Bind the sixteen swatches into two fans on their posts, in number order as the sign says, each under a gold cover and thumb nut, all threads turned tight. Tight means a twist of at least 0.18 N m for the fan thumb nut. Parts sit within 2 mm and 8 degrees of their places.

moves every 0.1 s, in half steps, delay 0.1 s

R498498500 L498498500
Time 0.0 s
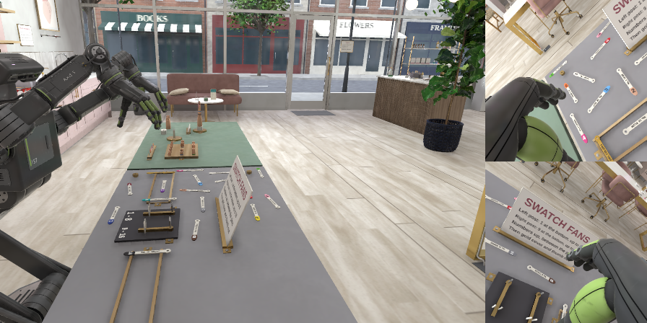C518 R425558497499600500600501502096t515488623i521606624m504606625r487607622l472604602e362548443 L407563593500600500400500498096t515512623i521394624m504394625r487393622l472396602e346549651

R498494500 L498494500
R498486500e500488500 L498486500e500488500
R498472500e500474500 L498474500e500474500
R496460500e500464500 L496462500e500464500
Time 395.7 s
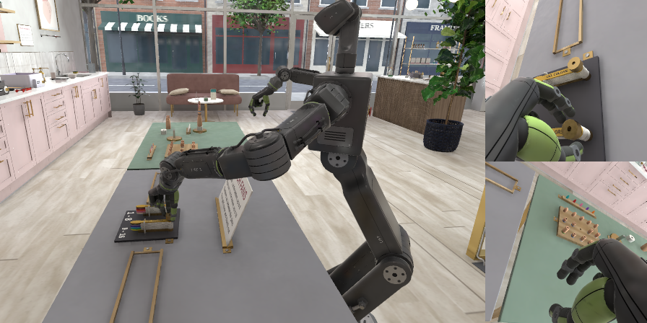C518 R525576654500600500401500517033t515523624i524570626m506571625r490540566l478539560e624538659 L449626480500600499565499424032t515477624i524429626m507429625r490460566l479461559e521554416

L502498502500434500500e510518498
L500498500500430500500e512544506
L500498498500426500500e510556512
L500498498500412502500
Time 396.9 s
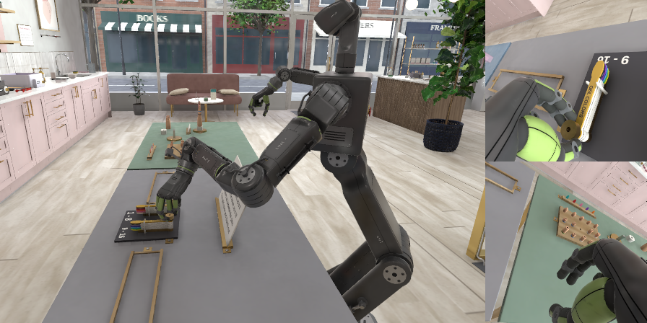C518 R525576654500600500401500517033t515523624i524570626m506571625r490540566l478539560e624538659 L449626481500600500553500585022t515474624i524437626m507435625r490460566l479461560e512584443

Lt502474492i498511496m499510495r500500497l500500497
Lt504463484i497517493m499516492
Lt504463482i497519492m499517491r500500497l501499497
Lt504465484m499518492r500500497
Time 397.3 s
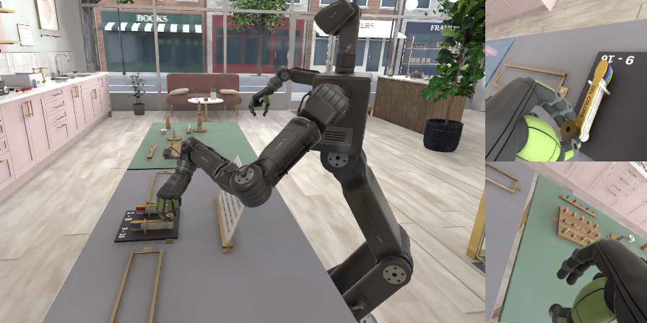C518 R525576654500600500401500517033t515523624i524570626m506571625r490540566l478539560e624538659 L449627481500600500553500585016t516468623i523438625m506437624r490460563l478461557e512584443

Lt503468486i498519493r500500497l501499498e490484492
Lt503470487i498517494m499516493r500500497l500500498e481464483
Lt502473489i497515495m500513494l500500498e477454481
Lt501477491i497512496m500511495r500499497l500500498e479454485
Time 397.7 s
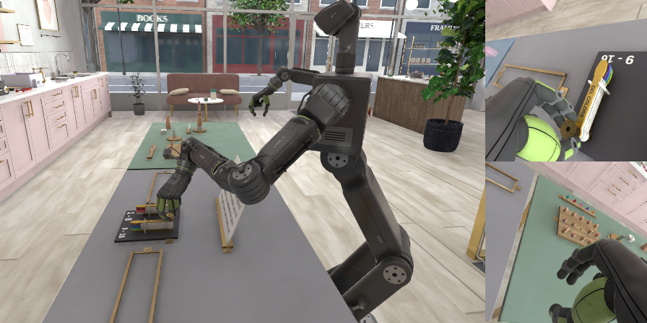C518 R525576654500600500401500517033t515523624i524570626m506571625r490540566l478539560e624538659 L449627481500600500553500585015t516468624i525438625m506438624r490460559l479460554e509578441

Lt501481494i498510497m500508497l500499498e478454487
R502498498 L502500500t500488497i499507498m500506498l500499498e478454491
Lt500489497r499499499e480456493
Lt500490497m500505498l500499499e480454495
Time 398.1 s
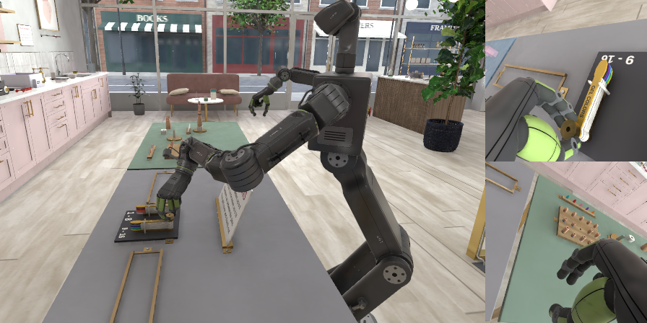C518 R525576654500600500401500517033t515523624i524570626m506571625r490540566l478539560e624538659 L449626481500600499553501585017t515469624i524438625m506437625r490459557l478459551e504568439

Li498507498r500499499e482458497
Lt500487496i498508497m500507497r500499499e484460499
Lt500485495i498509497r500499499e484460501
Lt501482494i498511496m500509496e484460503
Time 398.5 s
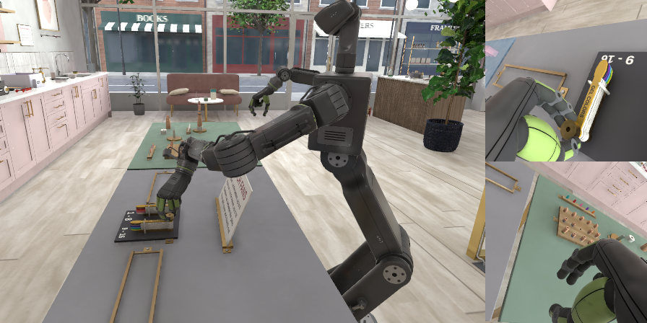C518 R525576654500600500401500517033t515523624i524570626m506571625r490540566l478539560e624538659 L449627481500600499553500585017t515469624i524438625m506436625r490458556l478458551e501559438

Lt502478492i498513496m500511496e484458505
Lt502474490i498514495m500513495e488468506
hold
hold
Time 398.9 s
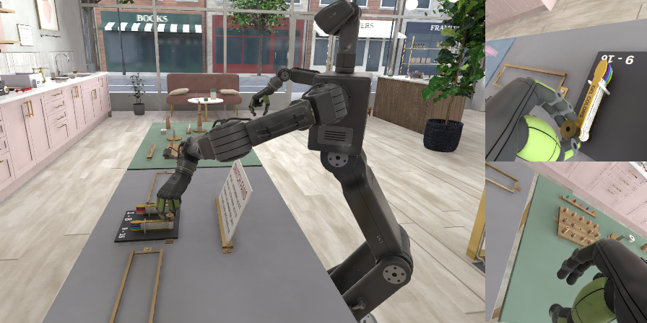C518 R525576654500600500401500517033t515523624i524570626m506571625r490540566l478539560e624538659 L449627481500600499553500585016t515469624i524438625m507436625r490457556l478458551e498553439

Lt502476491
Lt502477491i497513495m499512495
Lt502478492
L502500500502528500500t501480493i497512496m499511496
L502500500502572500500e528478451
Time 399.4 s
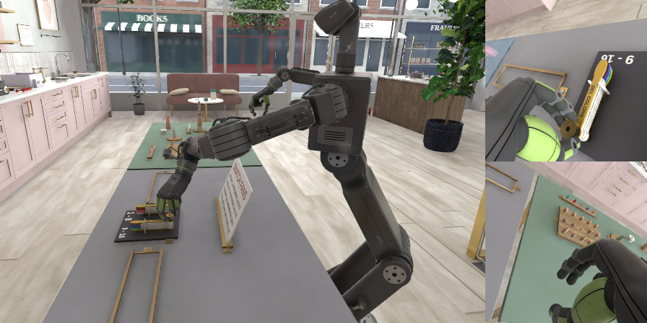C518 R525576654500600500401500517033t515523624i524570626m506571625r490540566l478539560e624538659 L449627481500600499554500584016t515468624i524438625m506436625r490457556l478458551e499553438

L502500498500602500500i498511496
L502500498500612500500t502480493
L502500498500612500500
L502500498500612500500
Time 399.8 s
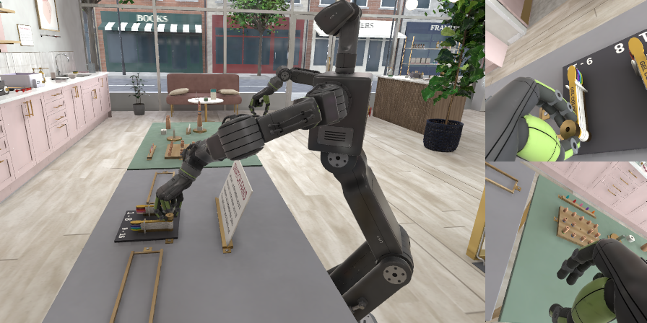C518 R526576654500600500401500517033t515523624i524570626m506571625r490540566l478539560e624538659 L449627481501600500596499527016t515469624i524438625m506437625r490457556l478458551e510547424

L502500498500598500500e537470461
L502500498502576502500
L502500500502562500500
L502500500500558500500
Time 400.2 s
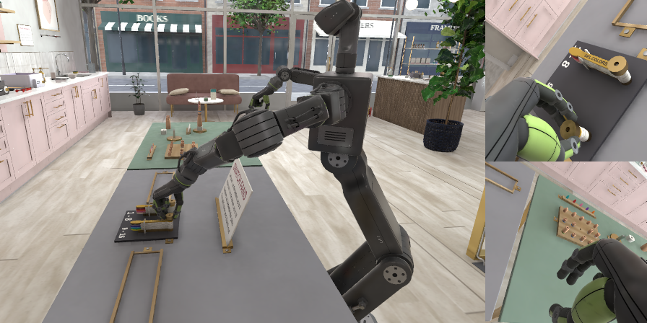C518 R525576654500600500401500517033t515523624i524570626m506571625r490540566l478539560e624538659 L449627480500600500593500463016t515469624i524438625m506437625r490457556l478458551e515543418

L502500500500554500500
L502500498502548500500
L502500498502546500500
L502500498500546500500
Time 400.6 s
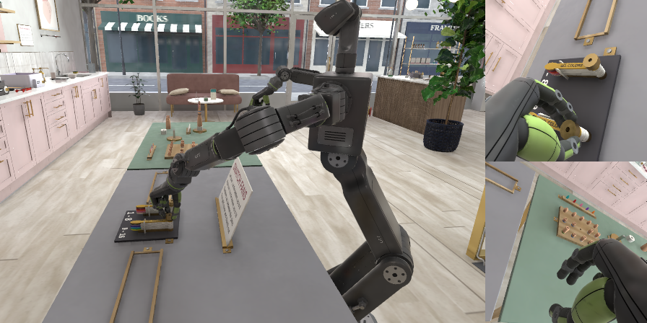C518 R525576654500600500401500517033t515523624i524570626m506571625r490540566l478539560e624538659 L449627480500600500573500432016t515469624i524438625m506437625r490457556l478458551e515541418

L502500500500546500500
L502500498500552500500e490528512
L502500498500562500500e487538516
L502500500500570500500
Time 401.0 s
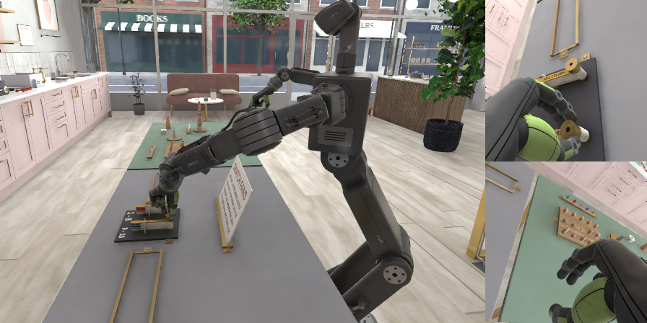C518 R525576654500600500401500517033t515523624i524570626m506571625r490540566l478539560e624538659 L449627480500600500544500410016t516469624i524438625m506437625r490457556l478458551e513546420

L502500500500582500500
L502500500500598500500
L502500500500608500500
L502500500500610498500t500480493m500509497
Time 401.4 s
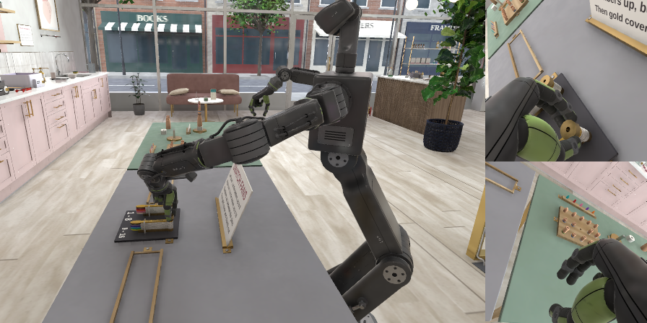C518 R525576654500600500401500517033t515523624i524570626m506571625r490540566l478539560e624538659 L449627480499600500480500402016t516469624i524438625m506437625r490457556l478458551e503552432

L502500500498582498500t500490497i499505498m500504498
L502498500498540500500t500501500i500499500m500499500
Lt500502500i500497500m500497500
Lt500503500i500496500m500495500
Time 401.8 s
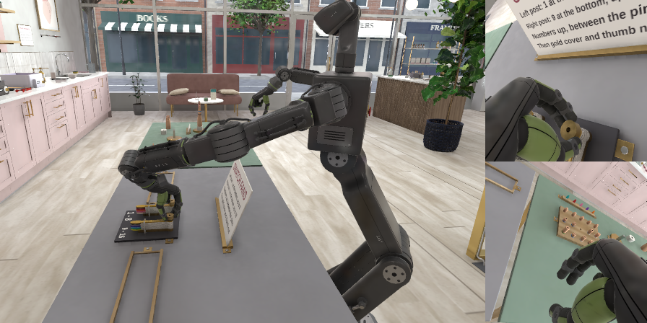C518 R525576654500600500401500517033t515523624i524570626m506571625r490540566l478539560e624538659 L449627480500600500438500422019t516471624i524437625m506436625r490457556l478458551e497555441

Lt499505500i500494500m500494500r500501502l500501502
Lt499505500r500501504l500501503
Lr500503505l501502506
Lt500501500i500498500r500501506l500501503
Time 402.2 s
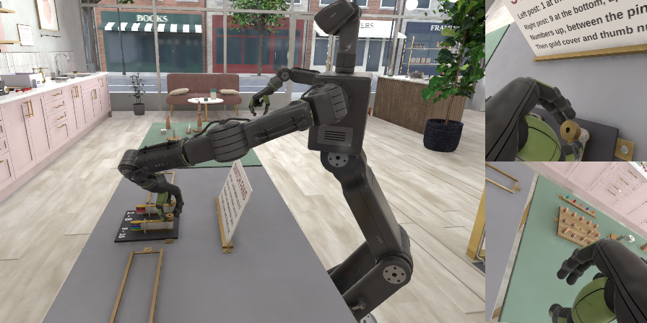C518 R525576654500600500401500517033t515523624i524570626m506571625r490540566l478539560e624538659 L449627480500600500437500422031t515476624i524431625m506430625r490459559l478459553e497555442

L502498498500472500500l501502503
L502496498500428500500r500499503l501501503e538484435
L502494496500398500500r500500502
L504494496502390500500r500500502l500500502
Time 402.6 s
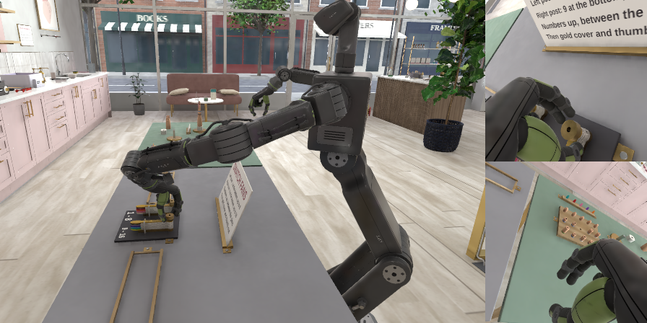C518 R525576654500600500401500517033t515523624i524570626m506571625r490540566l478539560e624538659 L449627480500600499467499406032t515477624i524430625m506430625r490459564l479461558e504552431

L504496498502398500500
L502498500502414502500e540472455
L502498502500426502500
L502496500500434500500
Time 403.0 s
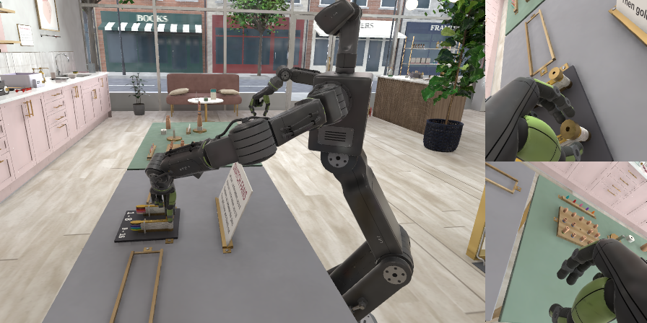C518 R525575653500600500401500517033t515523624i524570626m506571625r490540566l478539560e624538659 L449626480500600499536499407032t515477624i524430625m506430625r490459566l479461559e514546420

L502498500502442500500
L502498500502448502500
L504498500500450500500
L502496500500450500500
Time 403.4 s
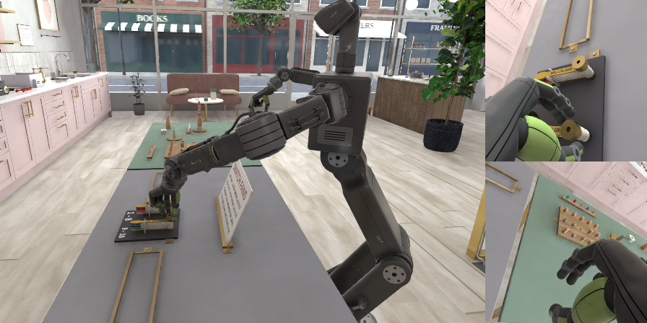C518 R525576654500600500401500517033t515523624i524570626m506571625r490540566l478539560e624538659 L449626480500600500570500429032t515477624i524430625m506430625r490459566l479461559e516544417

L500498500500446500500e508516496
L500498498500442500500
L500498498500438502500e500526504
L498496500500428502500e491538514
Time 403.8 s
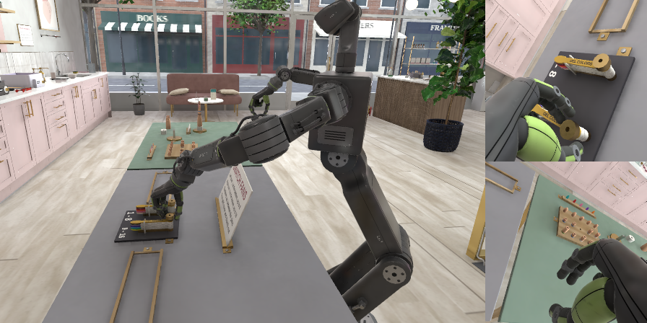C518 R525576654500600500401500517033t515523624i524570626m506571625r490540566l478539560e624538659 L450626480501600500593499462032t515477624i524430625m506430625r490459566l479461559e517548417

L502498500500410500500
L500498500502394502500
L500498502500390502500
L500500502500388500500t500491500i500509500m500504500
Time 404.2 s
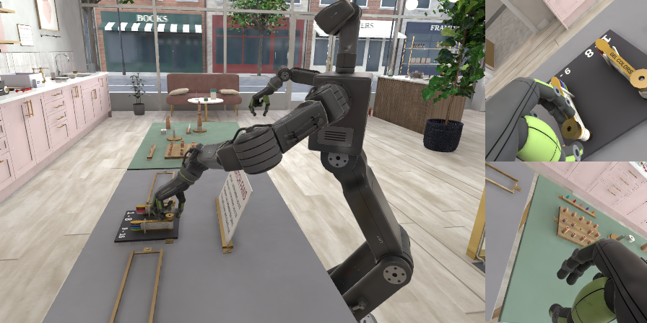C518 R525576654500600500401500517033t515523624i524570626m506571625r490540566l478539560e624538659 L449626480500600501596500529032t515477624i524430625m506430625r490459566l479461559e511557425

L502502500500390500500e447540580
L504502500498410498500t500496500i500504500m500504500
L502500500498452498500t500503500m500504500
L502500498m500504500
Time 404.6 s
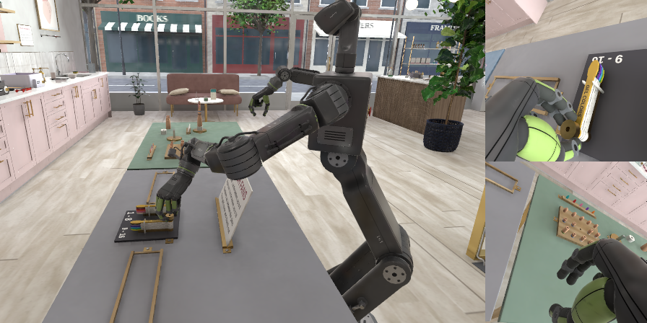C518 R525576654500600500401500517033t515523624i524570626m506571625r490540566l478539560e624538659 L449627481500600500555500584021t515471624i524436625m506434625r490459566l479461559e503564438

Lt500494498i499503499m500502499
L504498498500500500500t502475492i498512497m500509496r500500498l500500498
L502498500t504462483i497519493m500516492r500500497l501500497
Lt505460480i496522491m499518491r500500497
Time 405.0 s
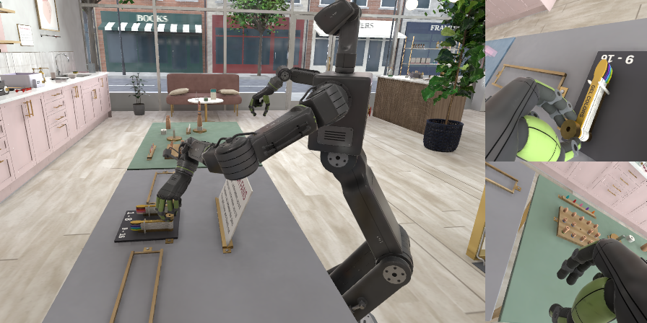C518 R525576654500600500401500517033t515523624i524570626m506571625r490540566l478539560e624538659 L449627481500600500553500585016t515468623i524437625m506437624r490459565l478461558e503564438

L500498498500520500500t505463482r500500497l501499497
L500498498500564500500t504471487i497518493m500514494r500500497
L502498496500596500500t503478491i499514495m501509496r500500497l500500498
L502498496500608500500t502478492i499514496m501509497r500500497l500500498
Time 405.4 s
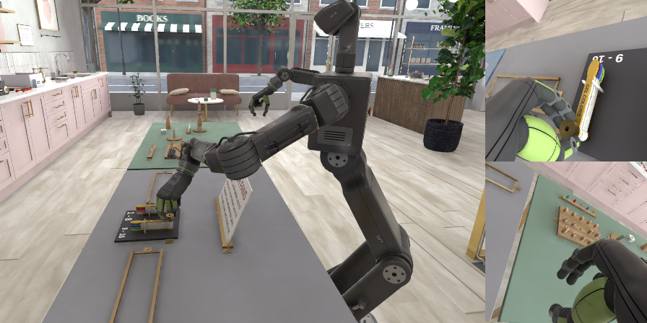C518 R525576654500600500401500517033t515523624i524570626m506571625r490540566l478539560e624538659 L450627481500600500576500566015t515468623i523437625m505437624r490459561l479460555e508560430

L500498498500610500500t501480493i498512496m501508497l500499498
L500498498500610500500r500499497l500499498
L502500498500602500500t502479493e534454459
L502500498502584500500l500499499
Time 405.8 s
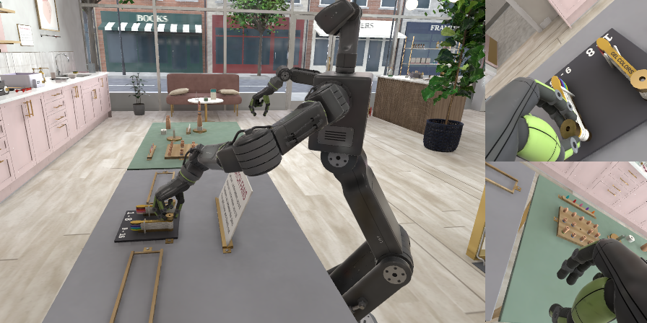C518 R525576654500600500401500517033t515523624i524570626m506571625r490540566l478539560e624538659 L450627480500600499600500491016t515468624i524437625m506437624r490459557l479459552e517551418

L502498500502566498500r499499499l500499499
L502500500500560498500
L502500500500558500500t502481494i498511497m500508497r500499499
L502500498500556502500t502485496i499509498m500505498r500499499
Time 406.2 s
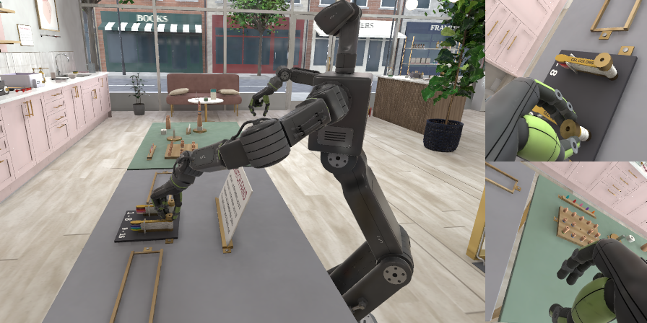C518 R525576654500600500401500517033t515523624i524570626m506571625r490540566l478539560e624538659 L449627480501600499583499444016t515469624i524437625m506437624r490458556l478458551e518548417

L502500498500556500500t502483494i498510497m500506497
L502500500500556500500t502481493i498511496m500507497
L502500500500560500500t502482494
L502500500500568500500t502481493e479530523
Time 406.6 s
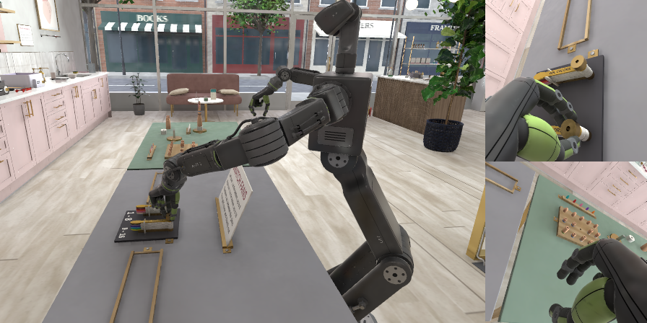C518 R525576654500600500401500517033t515523624i524570626m506571625r490540566l478539560e624538659 L449627480500600499554500416016t515468624i524437625m506437624r490457556l478458551e516549418

L502498500500574500500t502478492i497512496m499509497e475542531
L502500500500584500500t503477492
L502500500500598500500t503477491i498513495
L502500500500608500500
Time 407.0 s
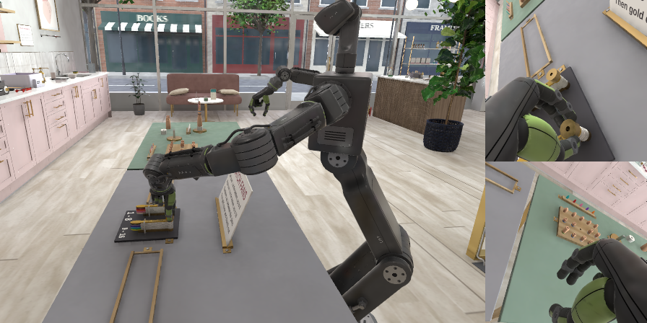C518 R525576654500600500401500517033t515523624i524570626m506571625r490540566l478539560e624538659 L449627480500600500499500400016t515468624i524437625m505437624r490457556l478458551e508557428

L502500500500610500500t502480493i498512496m501507497
L504498502498580500500t501491498i498505499m500503499
L504498500498536500500t500501500i499499500m500499500
Lt500502500i500497500m499497500
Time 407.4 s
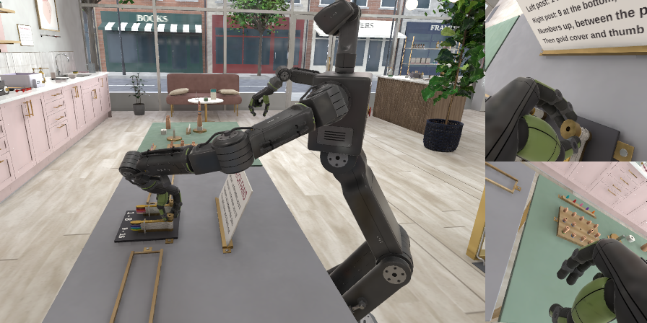C518 R525576654500600500401500517033t515523624i524570626m506571625r490540566l478539560e624538659 L449627480500600501439500421017t516470624i524437625m505437624r490457556l478458551e499560441

Lt500503500i500495500m500495500
Lt500506500i500494500m500493500r500501502l500501501
Lt500506500m501496501r500502506l501502505
L500498500t500503500r500500505l500501504
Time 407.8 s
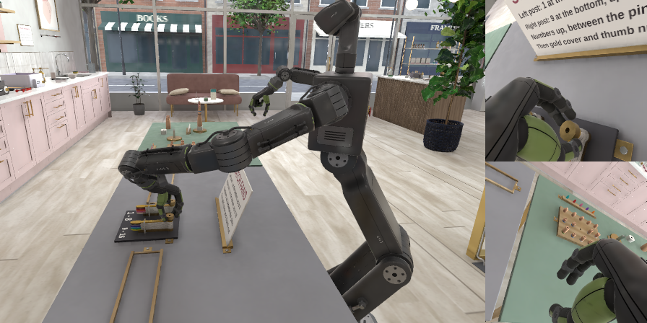C518 R525576654500600500401500517033t515523624i524570626m506571625r490540566l478539560e624538659 L449627480500600500438500421029t515475624i524431625m505431625r490458557l478459552e499560441

Lr500501503l500501503
L502496498500468500500m501500500r500500502l500500502
L502494498500424500500r500500502e541486431
L502494496500398500500r500500502l501500502
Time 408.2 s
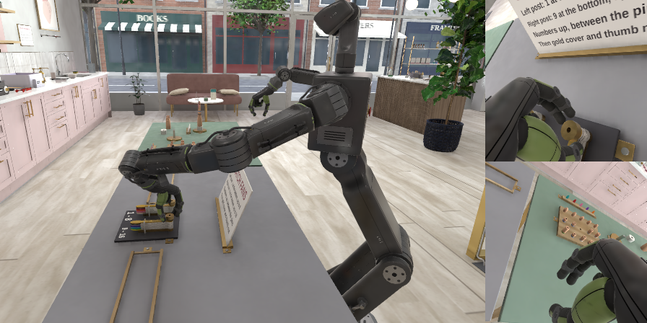C518 R525576654500600500401500517033t515523624i524570626m506571625r490540566l478539560e624538659 L449627481500600500452500412032t515477624i524430625m506430625r490459562l478460556e503559435

L504496496500390500500r500500502
L504496498500398502500r500500502l500500502
L502496500502414502500r500500502
L500498500502422502500
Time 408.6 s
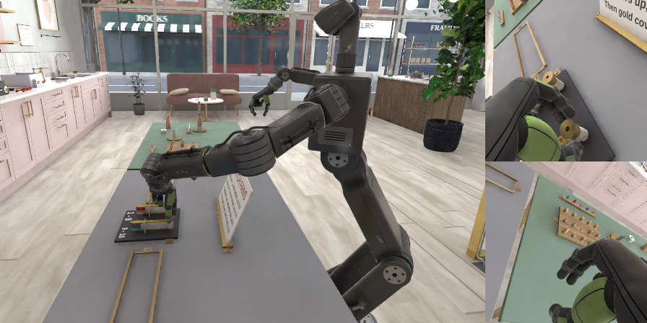C518 R526575653500600500401500517033t515523624i524570626m506571625r490540566l478539560e624538659 L449626480500600499525499403032t515477624i524430625m507430625r490459565l478460558e515554420

L502498500500430500500r500501501
L504496500502438500500l501501501
L504496500502442500500
L502498500500444500500
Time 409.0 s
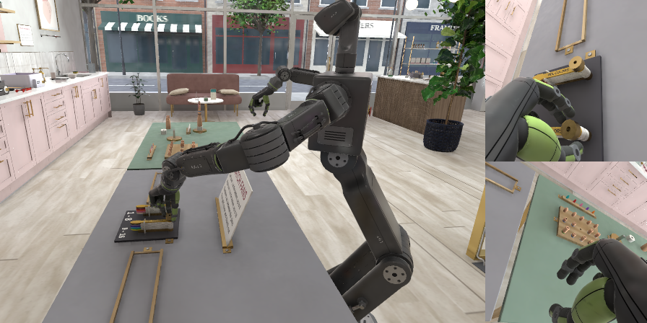C518 R525576654500600500401500517033t515523624i524570626m506571625r490540566l478539560e624538659 L450626480500600500568499427032t515477624i524430625m507430625r490460566l479461560e519550416

L502498502500440500500e506512498
L500498500500434502500e506528502
L500498500500432502500e504540508
L498496500500422502500
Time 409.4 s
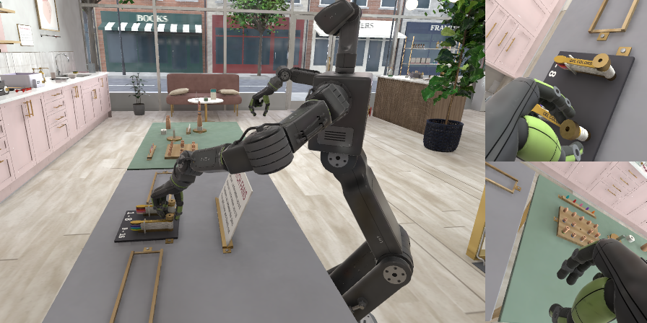C518 R525576654500600500401500517033t515523624i524570626m506571625r490540566l478539560e624538659 L450627480501600500593499463032t515477624i524430625m507430625r490460566l479461560e520555417

L500496498500404502500
L500498500500392502500
L500498500500390500500t500499500m500501500
L500500500500388500500t500495500i500504500m500505500
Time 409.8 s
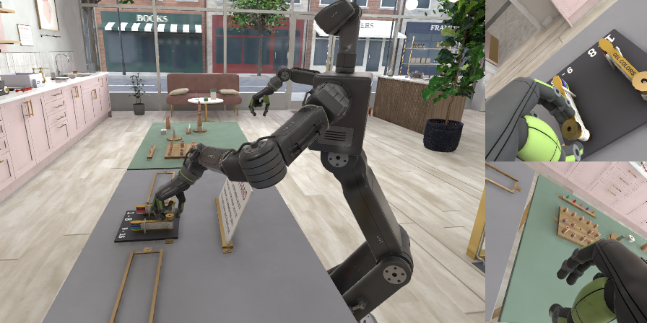C518 R525576654500600500401500517033t515523624i524570626m506571625r490540566l478539560e624538659 L450626481500600500594500533031t515477624i524430625m507430625r490460566l479461560e514567426

L502502500500390500500
L504502500498418500500t500496500i500504500m500505500
L502500500498462498500t500496500i500504500m500505500
Li500504500m500501500
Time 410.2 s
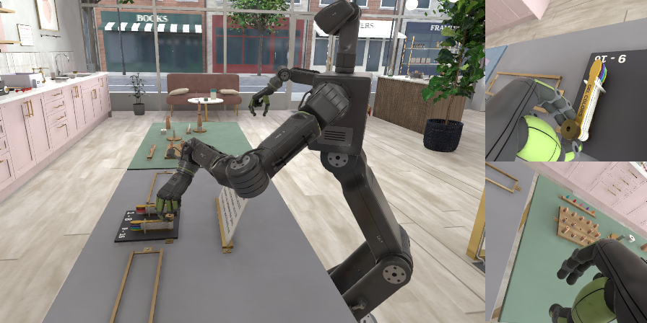C518 R525576654500600500401500517033t515523624i524570626m506571625r490540566l478539560e624538659 L449627481499600500554500584022t516472624i524434625m507435626r490460566l479461560e509576440

Lt499500500i499500500m500501499
Lt501483495i498507498m499509496r500500498l500499498
Lt503473490i498513496m499514494r500500497l501500497
Lt502476491i499512496m499512495r500500497l501500497
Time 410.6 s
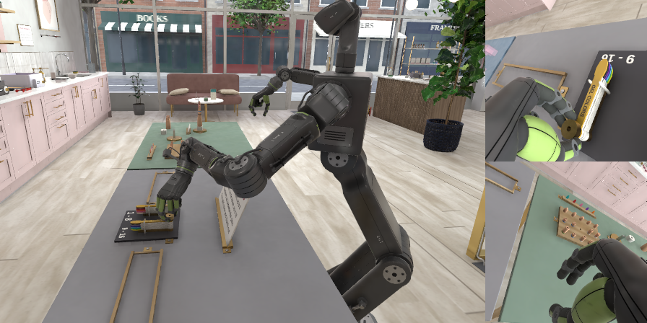C518 R525576654500600500401500517033t515523624i524570626m506571625r490540566l478539560e624538659 L450627481500600500553500585017t515469624i523435625m506437625r490460565l479461559e508576440

L500498498500528500500i498513496r500500497l501500497
L500498498500572500500t502479493i498512497m500511496r500500497
L500498498500600502500t502480493i498511497r500500497l500500498e535446419
L502498498500608500500t502478492r500500497l500500498
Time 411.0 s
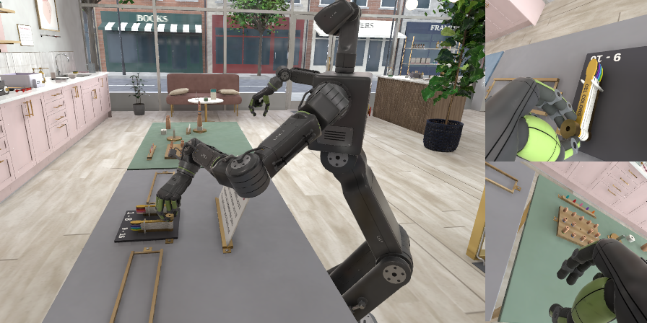C518 R525576654500600500401500517033t515523624i524570626m506571625r490540566l478539560e624538659 L450627481500600499578500562016t515469624i524437625m506438625r490460561l479461555e513570430

L502498498500610500500t502478492l500500498
L502500500502610498500t501479492r500499497l500499498
L502500500502598498500t501481494i498509497m500509497e524440459
L502500500502582500500t501483494m500508497l500499499
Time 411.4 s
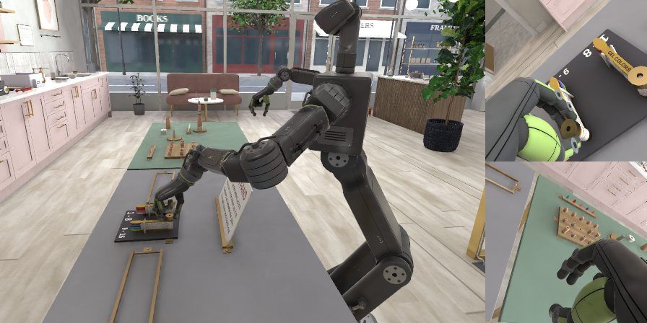C518 R525576654500600500401500517033t515523624i524570626m506571625r490540566l478539560e624538659 L450627480501600499599499487016t516469624i524436625m506438625r490460558l479460552e520557418

L504500500502570500500t501484495i499508497r499499499l500499499
L504500500500566500500t501486496m500508497
L502500500500562500500t501485495r500498499l500499499
L504500500500560500500t501483494m500509496
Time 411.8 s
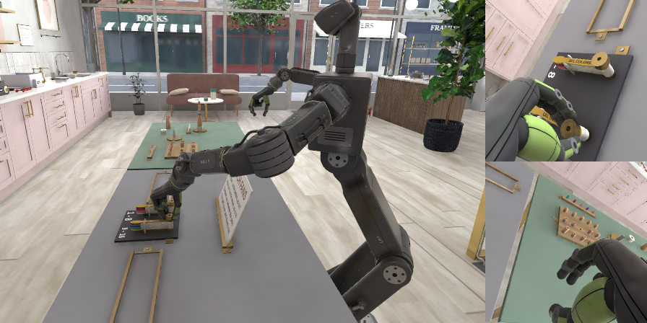C518 R525576654500600500401500517033t515523624i524570626m506571625r490540566l478539560e624538659 L449627480500600500580500440017t515469624i524436625m506438625r490459557l478459551e520553416

L504500500500560500500t501482494i498509497
L504500500500564498500t501481494i498510497m499510496
L502498500500572498500t501480493i498511497
L504498500500576500500t501479493m500511496
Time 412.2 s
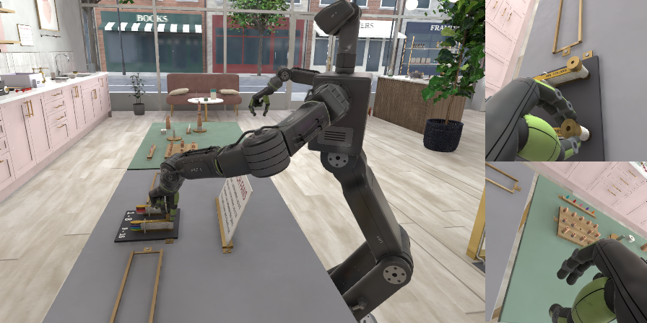C518 R525576654500600500401500517033t515523624i524570626m506571625r490540566l478539560e624538659 L449627480500600499545499411016t516468624i524436625m506438625r490457556l478458551e517556419

L504500500500586500500t501480493
L502500500500600500500t501486495i498508497m500508497
L504500500500608500500t501484495r499499500
L504500500500610500500t501485495i498508498
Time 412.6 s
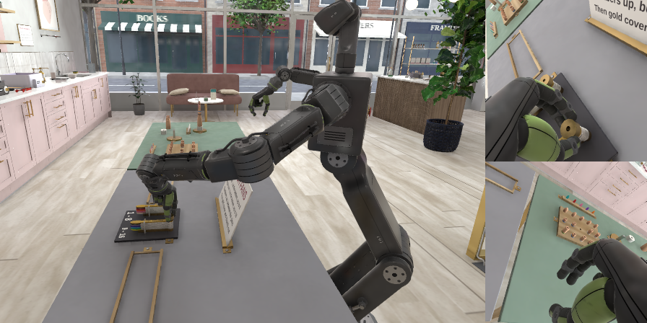C518 R525576654500600500401500517033t515523624i524570626m506571625r490540566l478539560e624538659 L449627480500600500480500402017t515469624i524437625m506438625r490457556l478458551e506563433

L504498500498580500500t501493498i500503499m500503499r500500499
L504498498498536500500t501500500i501499500m501499500r501501500
Lt500501500i501497500m501496500
Lt500503500i500495500m500495500
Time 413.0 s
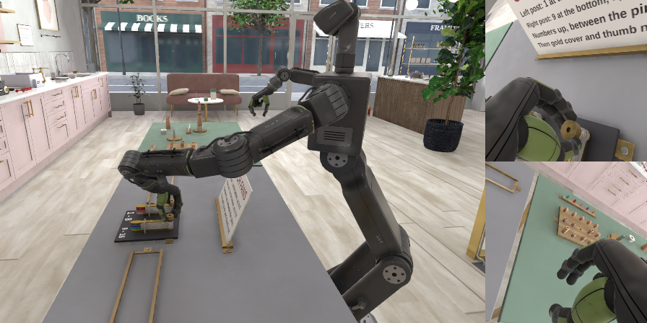C518 R525576654500600500401500517033t515523624i524570626m506571625r490540566l478539560e624538659 L449627481500600501439501421019t515471624i524436625m506437625r491457556l478458551e500564442

Lt500505500i500494500m500492500r500501502l500501501
Lt500506500r499502506l500502505
Lt500503500m500497500l500501504
Li499500500l501502504
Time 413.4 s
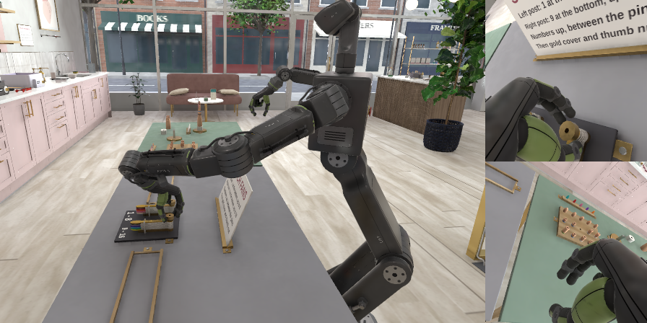C518 R525576654500600500401500517033t515523624i524570626m506571625r490540566l478539560e624538659 L449627480500600500439500421032t515477624i524430625m506429625r490459560l478460554e500564442

L500496500500468500500r500500502l501501504
L502494498500424500500r500500502l501501504
L502494496500398500500r500500502l500500503e563484410
L502496496500390502500r500500502
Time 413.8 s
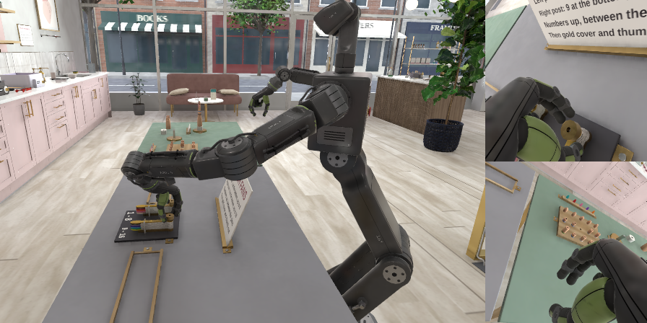C518 R525576654500600500401500517033t515523624i524570626m506571625r490540566l478539560e624538659 L449627480500600499470499405032t515477624i523430625m506429625r490460563l479461559e508563430

L504496498502398502500r500500502
L502496500502410502500
L502498502500420500500
L502498502502428500500
